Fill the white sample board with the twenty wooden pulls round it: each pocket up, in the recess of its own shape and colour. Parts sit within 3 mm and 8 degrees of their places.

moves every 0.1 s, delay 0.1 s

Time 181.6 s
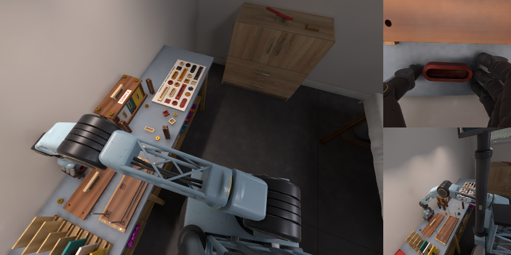C561 R346732316500600500459500409093t500441676i530557678m500557678r470557678e439597290

Rt500505500i500495500m500495500r500495500
Rt500497500i500498500m500498500r500498500
Rt500499500i500498500m500497500r500498500
R501497500t500502500i500499500m500496500r500499500
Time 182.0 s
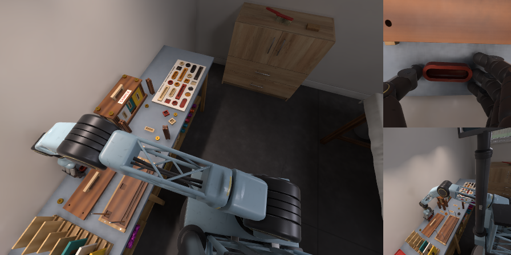C561 R346732316500600500459500409087t500444676i530552678m500554678r470552678e438597290

R501487500
R503475502t500507500i500495500m500494500r500496500
R512462510r500495500
R524455519m500493500
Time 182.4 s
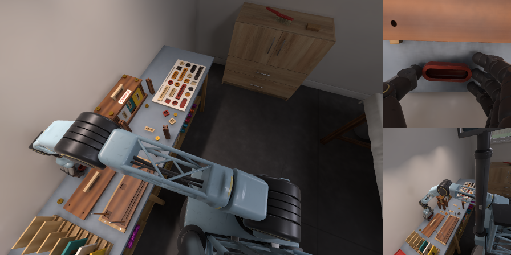C561 R347727316500600500459500409086t500444676i530551678m500553678r470551678e440593290

R533448527500499500500t500506500i500497500m500492500r500496500
R538446530i500497500m500491500
R541446532500499499500e531447512
R543449534e533452512
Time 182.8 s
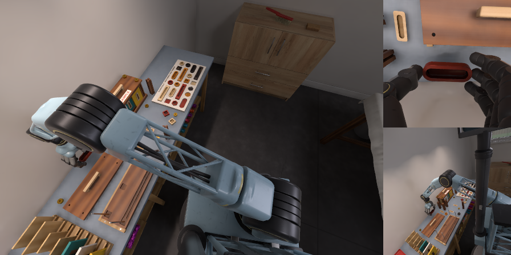C561 R358708326499600500460500409085t500445676i530546678m500554678r470546678e449572296

R547456537e534457514
R551465542t500505500m500492500e535463518
R555477545500499499500t500504500i500501500e534469521
R557487546m500493500r500501500e533476523
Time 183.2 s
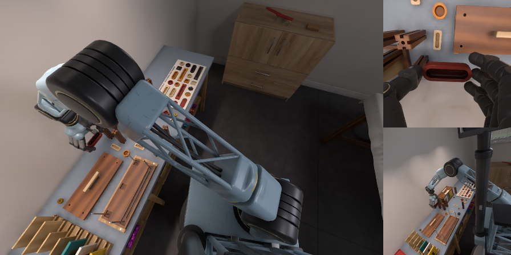C561 R376690340499600500460500408085t500445676i530545678m500553678r470545678e463554301

R559495547t500503500e531482524
R559499547499499499500e529486524
R558503546
R557506546t500504500m500492500
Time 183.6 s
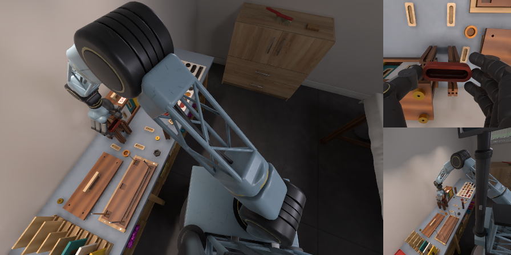C561 R399687359499600500461500408085t500445676i530546678m500554678r470546678e476545311

R557511547
R557515546501499500500t500505500r500499500
R556521544
R555523543500499499500
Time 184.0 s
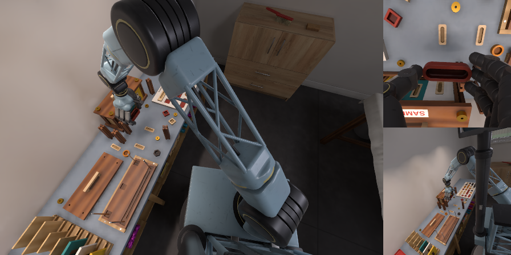C561 R421691378500600500462500407085t500445676i530546678m500553679r470546678e486544322

R555525543e520512530
R554525544e521513530
R554526544501499500500e523515531
R554525544e525516532
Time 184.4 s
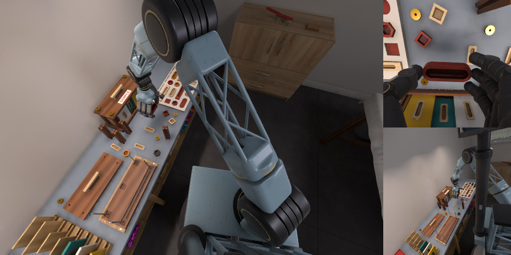C561 R443701396500600499463500407085t500445676i530546678m500553679r470545678e495548335

R555525543e526518532
R555524543500500500500e528519531
R554525543500499500500t500504500e529522531
R552525542e528523529
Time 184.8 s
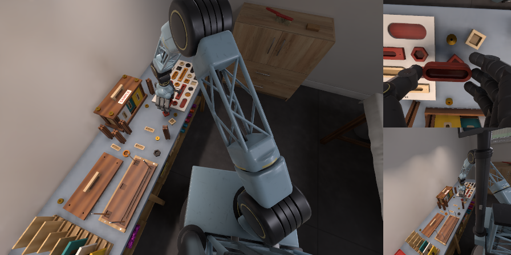C561 R464712413500600500464500407085t500445676i530546678m500553679r470545678e506556348

R544522535e524521524
R534519526e519518518
R519516515e510514512
R508515507e502511507
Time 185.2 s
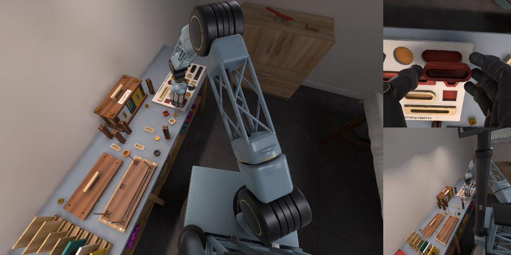C561 R482721428500600499465499406085t500445676i530546678m500553679r470545678e516565359

R501510501
hold
hold
R501499500
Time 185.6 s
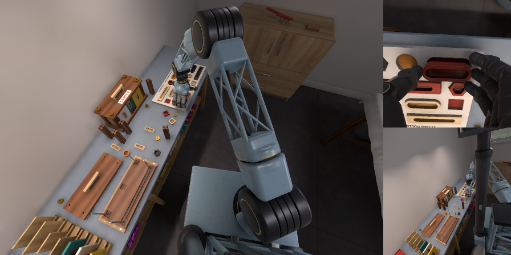C561 R484725430500600500465500406085t500445676i530546678m500553679r470545678e516568361

hold
hold
R501503498
R501505496
R501507496
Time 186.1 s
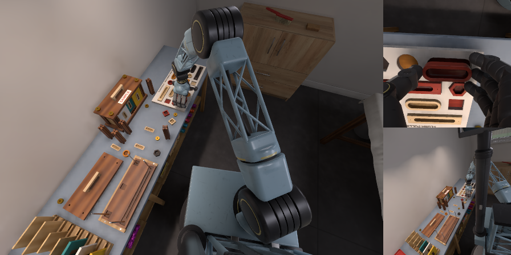C561 R484725430500600500465500406085t500445676i530546678m500553679r470545678e516568361

R500505499
R500503500
hold
hold
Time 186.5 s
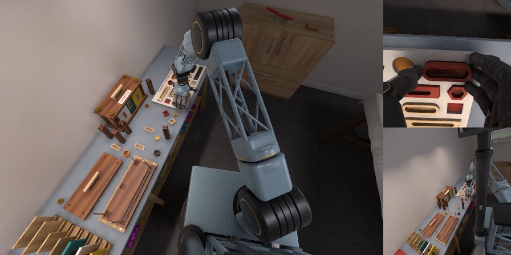C561 R485727429500600500465500406085t500445676i530546678m500553679r470545678e516569362

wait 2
Rt500502500m500496500
Rt500501500m500499500
Rt500499500m500501500r500501500
Rt500499500i500501500
Rt500498500i500502500m500501500r500502500
Rt500498500i500503500m500501500r500502500
Rt500494500i500506500m500505500r500506500
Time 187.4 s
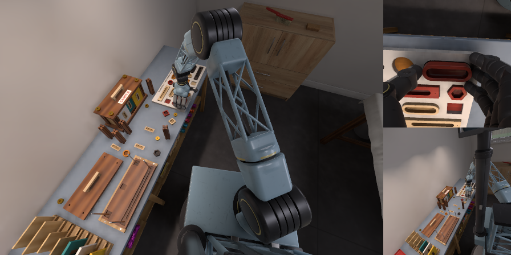C561 R485727429500600500465500406088t500444676i530546678m500555679r470546678e516569362

Rt500494500i500510500m500506500r500510500
Rt500496500i500510500m500504500r500511500
Rt500499500
Rm500499500
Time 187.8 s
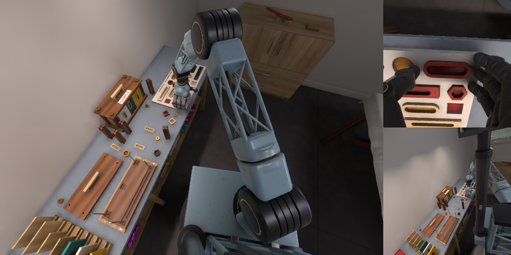C561 R485727429500600500465500406098t500439676i530555678m500560679r470554678e516569362

R500494500t500505500i500495500m500498500r500495500
R500486499t500508500i500491500m500495500r500490500
R497480494500502500500t500511500i500488500m500492500r500488500
R493482485500505500500t500510500i500488500m500489500r500489500
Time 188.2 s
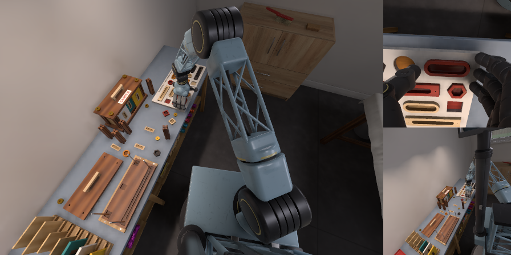C561 R485725428500600500465500406093t500442676i530554678m500558679r470554678e516568361

R487488473500508500500i500488500m500489500r500489500
R482492462500511500500t500507500i500489500m500489500r500489500
R478495453500514500500t500509500i500495500m500489500r500495500e474479474
R476497449500516500500t500511500i500496500m500490500r500495500e470481472
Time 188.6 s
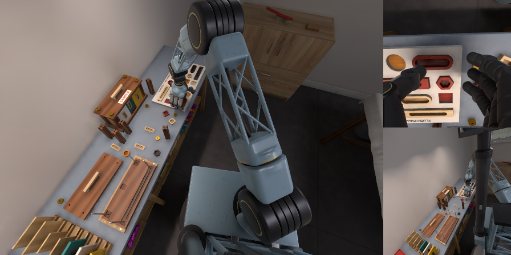C561 R480720419500600500456500410072t500451676i530540678m500546679r470541678e513560355

R476502450500516500500t500503499m500499499e470486474
R478505455499514500500t500501500m500498500r500498500e473491478
R483507463499512500500t500502500m500497500r500499500e477495482
R486507471500509500500t500502500m500498500r500499500e483498487
